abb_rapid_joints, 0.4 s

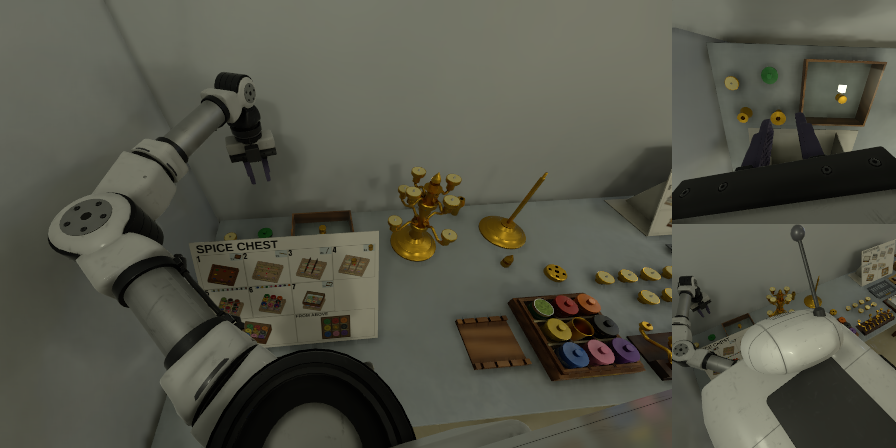R joints -46 98 84 76 83 98 141, 833 74 270, -1 0 -100, 13 -99 0, 30. Torso joints 686. Base. Head -12 48. Camera 247 -16 695, 65 -14 -74, -21 -98 0
MoveAbsJ [-45.8,98.0,83.8,76.4,83.2,98.2,140.8], vmax, fine, tool0;
g_MoveTo 29.9;
Set_torso [685.7];
Set_base [0.0,0.0,0.0];
Set_head [-11.9,48.1];

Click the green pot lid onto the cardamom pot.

MoveAbsJ [-45.7,91.2,89.6,71.8,89.1,91.2,146.2], vmax, fine, tool0;
